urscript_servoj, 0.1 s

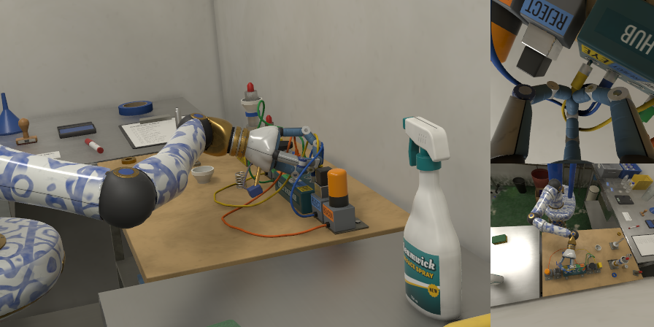R joints 33 103 92 103 7 -83 172, 739 84 98, 93 -21 -30, 22 98 -2, 1, tips 0 -10 133, 4 7 132, -6 4 131. Torso joints 565. Base. Camera 353 -1364 535, 15 95 -28, 98 -19 -9
servoj([0.5816, 1.7900, 1.6124, 1.7908, 0.1163, -1.4537, 2.9941])
rq_move(254)
set_thumb([0.000, -0.010, 0.133])
set_index([0.004, 0.007, 0.132])
set_middle([-0.006, 0.004, 0.131])
set_torso([0.565])
set_base([0.000, 0.000, 0.0000])

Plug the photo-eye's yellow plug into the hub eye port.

servoj([0.5781, 1.7984, 1.6029, 1.7814, 0.1031, -1.4480, 3.0020])
rq_move(241)
set_thumb([0.000, 0.008, 0.119])
set_index([-0.013, -0.007, 0.113])
set_middle([0.013, -0.008, 0.113])
set_base([0.000, 0.000, 0.0002])
